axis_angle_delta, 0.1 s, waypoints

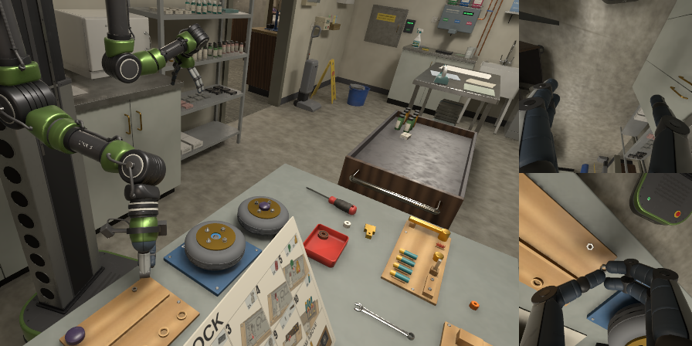R 475 -351 49, 0 0 -100, -46 89 0, 0, tips 0 -9 129, 12 9 131, -12 4 129. L 167 550 193, 3 13 -99, -98 17 -1, 126, tips 0 75 145, 12 -74 147, -12 -74 147. Base. Camera 783 -837 648, -14 85 -50, 97 23 12

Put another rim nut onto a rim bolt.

right position: 0.1 0.0 0.0; rotation: 0.18 -0.98 -0.09 0.1; gripper: 0.1; thumb: 0.0 0.2 -0.2; index: 0.0 -0.5 -0.2; middle: 0.0 0.0 0.0
left position: 0.0 0.0 0.0; rotation: 0.47 -0.10 -0.88 0.5
base: -1.8 0.0 0.0
